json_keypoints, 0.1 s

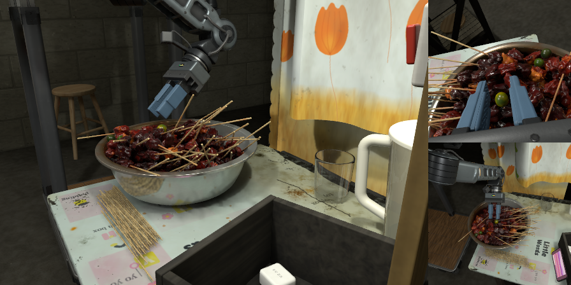R 743 -108 179, 13 -75 -64, -99 -7 -12, 29. Camera 1473 -416 393, -80 49 -35, 52 85 -1
{"arm": {"points": [727.0, -17.7, 255.6, 767.2, -106.4, 181.4, 718.8, -110.1, 175.6]}}

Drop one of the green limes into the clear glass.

{"arm": {"points": [728.8, -17.7, 250.1, 769.1, -106.8, 176.3, 720.7, -110.4, 170.5]}}
